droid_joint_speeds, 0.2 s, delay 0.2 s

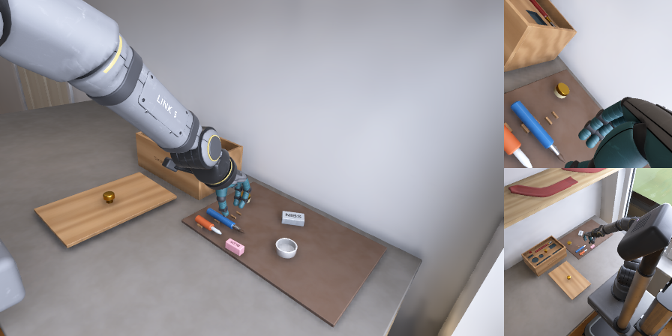R joints 63 48 44 107 -63 4 18, 535 -148 93, 8 1 -100, 99 9 8, 28, tips 13 19 105, 17 59 106, 4 59 106. Torso joints 574. Base. Camera 126 -512 472, 70 55 -46, 65 -76 9

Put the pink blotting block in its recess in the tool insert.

[-0.12, 0.05, -0.22, -0.03, 0.21, -0.17, -0.22, 0.65, 0.000, 0.000, 0.000, 0.000, 0.000, 0.000, 0.000, 0.000, 0.000, 0.003, 0.000, 0.000, 0.00]
